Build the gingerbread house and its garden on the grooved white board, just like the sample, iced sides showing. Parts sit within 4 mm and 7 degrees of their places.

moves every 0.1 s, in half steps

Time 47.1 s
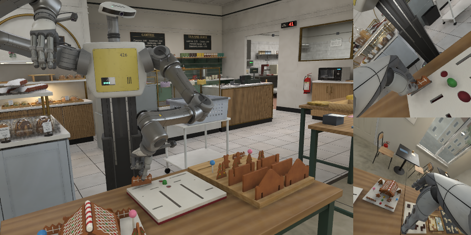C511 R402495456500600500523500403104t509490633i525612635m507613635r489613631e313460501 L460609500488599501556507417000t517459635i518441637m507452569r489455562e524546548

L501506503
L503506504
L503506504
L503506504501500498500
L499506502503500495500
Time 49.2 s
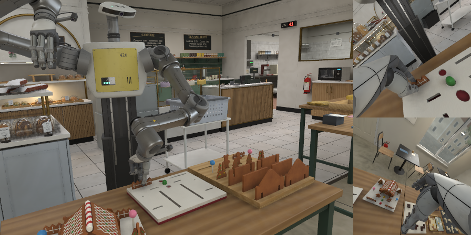C511 R402495456500600500523500403104t509490633i525612635m507613635r489613631e313460501 L459613500496600506556507418003t516463635i517437636m507452570r489455563e519546544

Lt499504499i499494499m500503505r500501506
Lt500501500i500498500m500501504r500501506
Lm500500503
Li500501500m500500502
L501488503m500500502r500500501
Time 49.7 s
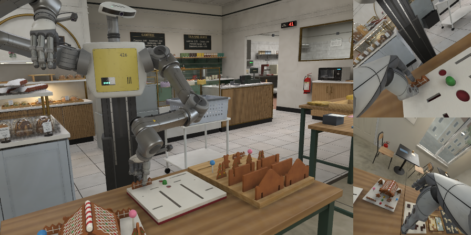C511 R402495456500600500523500403104t509490633i525612635m507613635r489613631e313460501 L459613500496600506556507418009t516467634i517432636m507453575r489457570e519546544

L502476501m500500502
L505458503m500500502
L516446508m500500502
L547442527m500500502
L577448547m500500502
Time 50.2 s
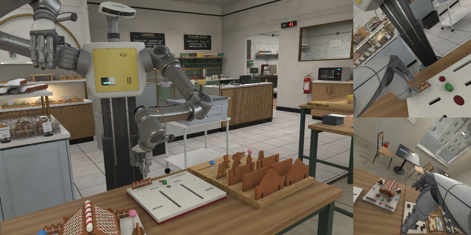C511 R402495456500600501523500403104t509490633i525612635m507613635r489613631e313460501 L464602502496600505556506418008t516467634i517432635m507454578r489456571e526543546

L597460561m500499502
L606470567
L606478570500500500500
L606484570
L607490568
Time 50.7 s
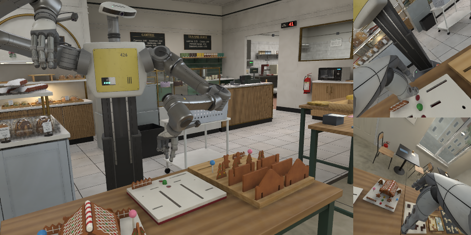C511 R402495456500600500523500403104t509490633i525612635m507613635r489613631e312460501 L491595519496600504557506418008t516467634i517432635m507453580r489456571e549536566

L608492571
L606492570
L606494570501498498500
L606496570
L605498569e540446574
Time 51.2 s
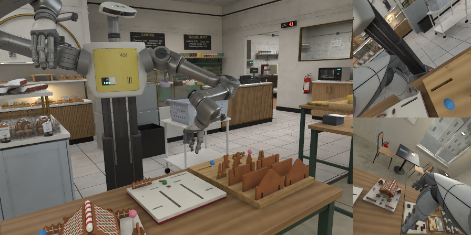C511 R402495456500600500523500403104t509490633i525612635m507613635r489613631e313461501 L519593537496600504557506418008t516467634i517432635m507453580r489456571e565525589

L605500569
L605502569
L604502571
L602504570
L603508568
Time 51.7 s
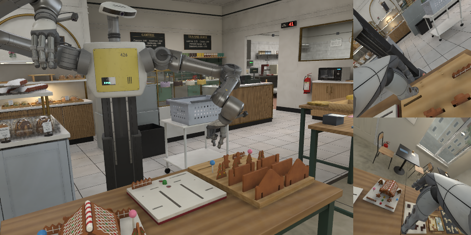C511 R402495456500600500523500403104t509490633i525612635m507613635r489613631e313461501 L547594555496600504557506418008t516467634i517432635m507453580r489456571e572510608

L603512568499498497500
L601518567
L596524565
L577532556
L556536542
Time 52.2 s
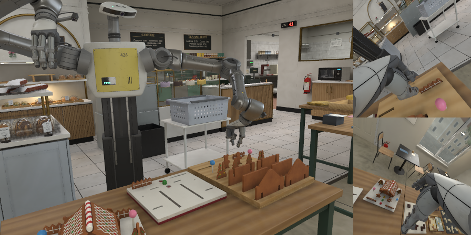C511 R402495457500600500523500403104t509490633i525612635m507613635r489613631e313461501 L573600572496600504558505419008t516467634i517432635m507453580r489456571e573504618

L530534525
L510528511
L498520504
L497512501
L497504501
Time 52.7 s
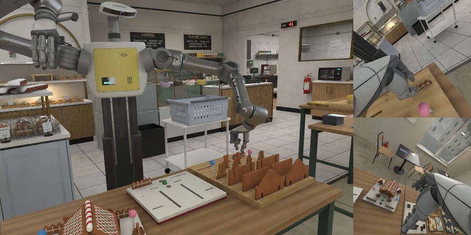C511 R402495456500600500523500403104t509490633i525612635m507613635r489613631e313461501 L578607575497600504558505419008t516467634i517432635m507453580r489456571e572508618

hold
hold
hold
hold
L494496499
hold
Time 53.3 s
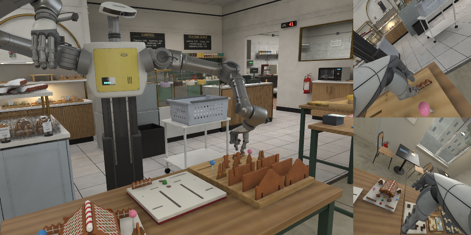C511 R402495456500600500523500403104t509490633i525612635m507613635r489613631e313461501 L577607575497600504558505419008t516467634i517432635m507453580r489456571e572508618

hold
hold
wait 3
L496508503
L498518504
L498524504
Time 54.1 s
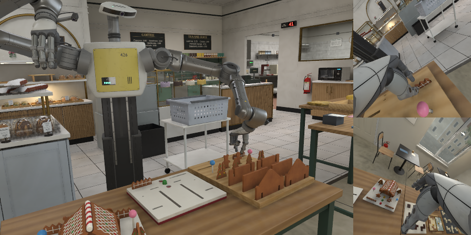C511 R402495456500600500523500403104t509490633i525612635m507613635r489613631e313461501 L577610576497600504558505419008t516467634i517432635m507453580r489456571e572510617

L498524504
L496520503500500500500
L495514502t500499500i500502500
L497506501t501496500i500505500
Lt501496500
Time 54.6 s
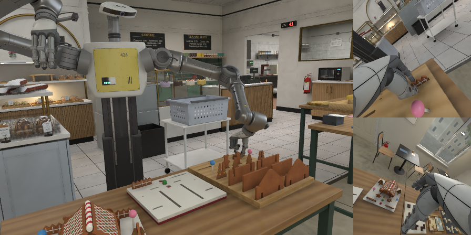C511 R402495456500600500523500403104t509490633i525612635m507613635r489613631e313461501 L577615576497600504558506419004t516464634i517436636m507453580r489456571e571514617

Lt501496500i501505500
Lt501496500i501505500
Lt501496500i501505500
Lt500496500i500505500
Lt500499500i500502499
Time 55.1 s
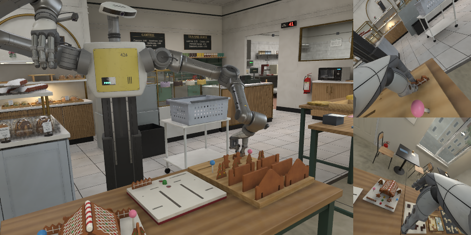C511 R402495456500600500523500403104t509490633i525612635m507613635r489613631e313461501 L577615576497600504558505419000t517460635i518441636m507453580r489456571e571514616

Lt500495498i501506497m500500498r500500499
Lt500493498i501507497m500500496r500500497
Lt501492498i501508498
Lt500493498i501507498m500500497r500500497
Lt500493498m500500497r500500497
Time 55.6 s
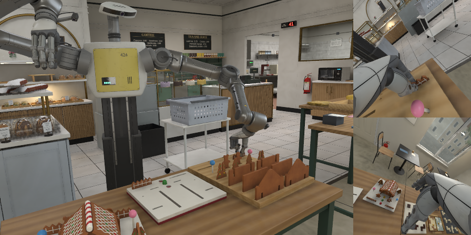C511 R402495456500600500523500403104t509490633i525612635m507613635r489613631e313461501 L577615576497600504558505419000t517460634i518442636m507453576r489456567e571514617

Lt500493498m500500497r500500497
Lt500493498m500500497r500500497
L497496501t500493498m500500497r500499497
L497488501
L497474501t500493498m500499497r500499498
